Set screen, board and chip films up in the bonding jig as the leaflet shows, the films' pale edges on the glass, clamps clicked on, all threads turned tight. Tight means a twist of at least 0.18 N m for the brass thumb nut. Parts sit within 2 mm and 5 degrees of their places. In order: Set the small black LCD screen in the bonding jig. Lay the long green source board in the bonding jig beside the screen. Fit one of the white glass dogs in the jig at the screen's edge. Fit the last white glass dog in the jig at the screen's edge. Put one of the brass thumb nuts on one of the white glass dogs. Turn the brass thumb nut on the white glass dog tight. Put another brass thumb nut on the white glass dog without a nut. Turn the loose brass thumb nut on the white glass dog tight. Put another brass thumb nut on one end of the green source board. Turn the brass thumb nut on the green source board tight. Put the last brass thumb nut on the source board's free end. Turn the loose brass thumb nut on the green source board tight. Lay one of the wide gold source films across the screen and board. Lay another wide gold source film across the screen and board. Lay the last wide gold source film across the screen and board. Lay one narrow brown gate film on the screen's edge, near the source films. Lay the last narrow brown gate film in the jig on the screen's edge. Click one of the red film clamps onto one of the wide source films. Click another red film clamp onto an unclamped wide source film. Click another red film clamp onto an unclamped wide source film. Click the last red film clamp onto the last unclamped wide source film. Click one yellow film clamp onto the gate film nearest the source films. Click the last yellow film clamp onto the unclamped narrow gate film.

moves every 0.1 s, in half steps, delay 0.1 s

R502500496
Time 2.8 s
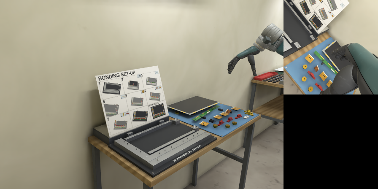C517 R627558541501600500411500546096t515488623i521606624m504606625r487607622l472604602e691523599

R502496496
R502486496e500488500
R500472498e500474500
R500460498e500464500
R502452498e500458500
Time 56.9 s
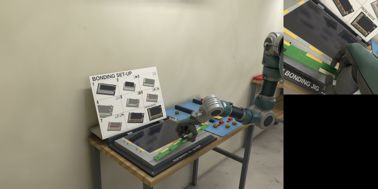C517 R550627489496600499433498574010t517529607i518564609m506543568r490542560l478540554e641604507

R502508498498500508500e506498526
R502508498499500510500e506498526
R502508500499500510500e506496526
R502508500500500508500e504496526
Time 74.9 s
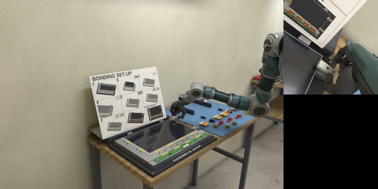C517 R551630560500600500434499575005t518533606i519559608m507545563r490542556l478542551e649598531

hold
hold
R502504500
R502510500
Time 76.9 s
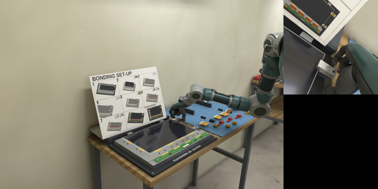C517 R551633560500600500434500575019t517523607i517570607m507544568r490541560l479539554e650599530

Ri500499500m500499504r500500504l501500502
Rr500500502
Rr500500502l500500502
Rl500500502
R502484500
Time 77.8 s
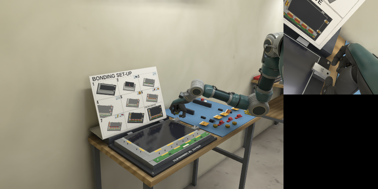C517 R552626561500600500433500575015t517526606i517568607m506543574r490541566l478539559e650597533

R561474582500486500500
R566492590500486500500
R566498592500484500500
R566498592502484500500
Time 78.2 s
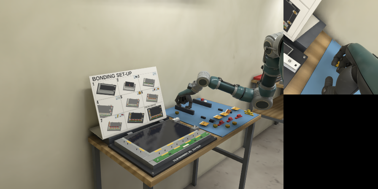C517 R564620578500600500427500568015t517526606i517568607m506543574r490541566l478539559e661591542

R566498592502484500500
R566498592500486500500
R566498592500486500500
R564498592502486500500
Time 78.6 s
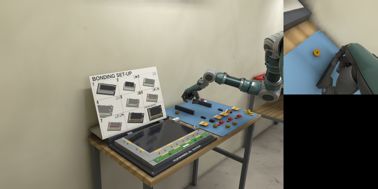C517 R578620597500600500419500559015t517526606i517568607m506543574r490541566l478539559e672583550

R564500592502484500500
R564498592500484500500
R566498592500484500500
R566498590502486500500
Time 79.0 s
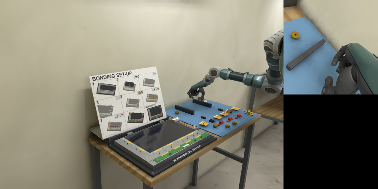C517 R591620617500600500413500550015t517526606i517568607m506543574r490541566l478539559e678574556

R564498590502486500500
R564498590502484500500
R564500590500484498500
R559508584500486498500
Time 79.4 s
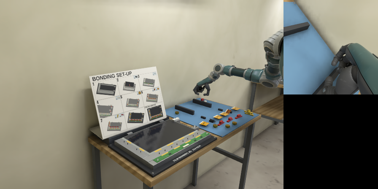C517 R605620637500600500408500540015t517526606i517568607m506543574r490541566l478539559e677568563

R551526573502488500500
R540540556502490500500
R522548529
R508540507502498498500
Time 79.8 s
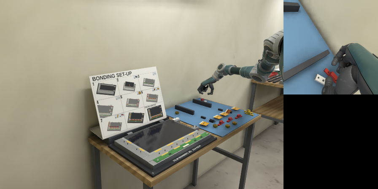C517 R616625653499600500405500532015t517526606i517568607m506543574r490541566l478539559e665562571

R504522496
R502504496
hold
hold
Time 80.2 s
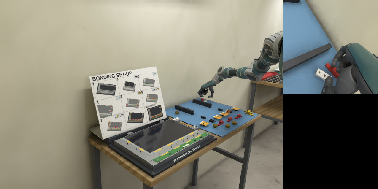C517 R617630654500600500405500531015t517526606i517568607m506543574r490541566l478539559e661562572

hold
hold
R498496494
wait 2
R500498494
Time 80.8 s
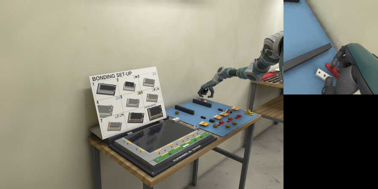C517 R617630654500600500405500531015t517526606i517568607m506543574r490541566l478539559e661562572

hold
R500498494
R499510490
R499528486498500500500
R497534484
R495530486
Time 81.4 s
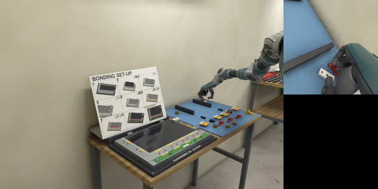C517 R617633653500600500405500531015t517526606i517568607m506543574r490541566l478539559e660563572

R497526490500500498500
R500524492
R500512494
hold
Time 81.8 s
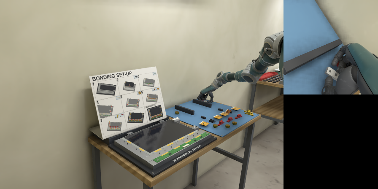C517 R617639652501600499405501531015t517526606i517568607m506543574r490541566l478539559e656564572

R502498494
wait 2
Rt501501501i500499501
Rt501504501i501496501
hold
Rt500504499i500495500
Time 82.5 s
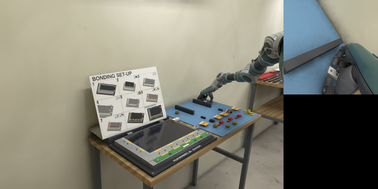C517 R616640652501600499405501531013t517527607i517567608m506543574r490541566l478539559e655564572

Ri500495500
Rt500502500i500495500
Rt500502500i501496500
Rt500503500i500495500
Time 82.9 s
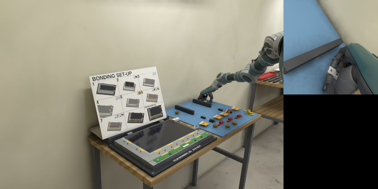C517 R616640652501600499405501531006t517531606i518561607m507543574r490541566l478539559e655564572

Rt500500499i500499499
Rt500502498i500497498m500500497r500500497l500500498
Rt501503498i501497498l501500497
Rt501504499i501496499m500500497r500500497
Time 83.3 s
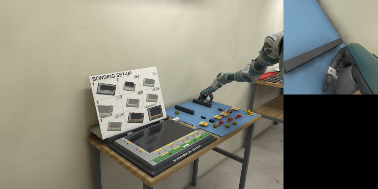C517 R617640652501600499405501531005t517531606i518559607m507543573r490541565l478539559e655564572

Rm500500497r500500497l501501497
Rm500500497r500500497
Rm500500497r500500497l500501498
Rm500500497r500500497l500500498
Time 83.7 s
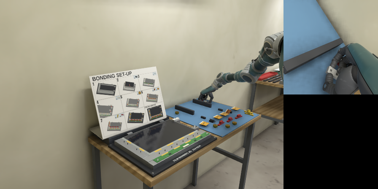C517 R617640652501600499405501531004t518533606i519560608m507543569r490541561l479540555e655564572

hold
Ri500495498m500500497r500501498l500501498
R500496494
R500484494
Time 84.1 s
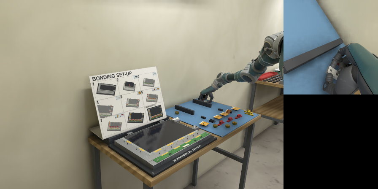C517 R617640652501600499405501531004t518533606i518560608m507543565r490541558l479540553e655564572

R500460494i501495498m500501498r499501499l500501499
R499430488500498500500
R495408476500490500500
R485414455500474500500t499503498m500501500r500501499
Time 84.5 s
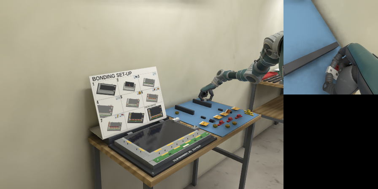C517 R616633651501600499405501530004t518533606i518560608m507544563r490542557l478542551e662564571

R473444424500452502500
R464476400500438500500e521504489
R459492390500430500500e511506491
R459496388498428500500e502506494
